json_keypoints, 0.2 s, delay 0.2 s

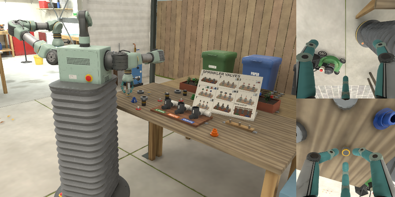R 458 -125 48, -1 0 -100, -84 55 1, 42, tips 0 -29 146, 25 14 146, -25 14 147. L 333 387 313, 0 0 -100, 0 -100 0, 142, tips 0 82 147, 71 -41 147, -71 -41 147. Base. Camera -1358 -730 644, 92 22 -32, 24 -97 2
{"right": {"points": [459.0, -125.7, 167.7, 484.1, -142.4, 47.5, 432.6, -108.5, 47.9], "thumb": [0.0, -28.9, 146.3], "index": [24.9, 14.3, 146.4], "middle": [-25.2, 14.1, 146.9]}, "left": {"points": [333.6, 386.9, 432.5, 333.4, 305.5, 312.7, 333.4, 467.6, 312.3], "thumb": [0.0, 82.0, 146.6], "index": [71.1, -41.1, 146.5], "middle": [-71.1, -41.0, 146.5]}, "base": [0.0, 0.0, 0.000]}

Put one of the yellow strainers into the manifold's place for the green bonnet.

{"right": {"points": [458.3, -126.7, 147.5, 477.9, -139.8, 27.3, 437.3, -113.0, 27.6], "thumb": [0.0, -22.4, 144.4], "index": [16.6, 10.1, 143.4], "middle": [-15.8, 8.9, 143.9]}, "left": {"points": [333.9, 386.8, 432.5, 333.6, 305.4, 312.7, 333.5, 467.5, 312.4]}, "base": [0.1, 0.1, 0.000]}
